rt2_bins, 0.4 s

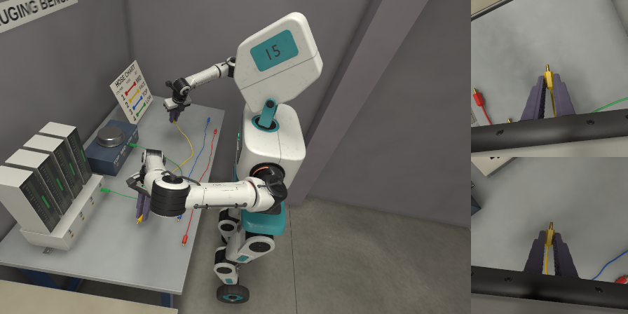R 478 -384 107, 20 -25 -95, -74 -67 2, 16. L 469 201 68, 12 31 -94, 94 -35 1, 16. Base. Camera 239 716 946, -9 -72 -69, -98 -4 18

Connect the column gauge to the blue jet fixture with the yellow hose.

0 153 160 128 132 132 179 255 149 134 153 128 128 78 255 128 128 128
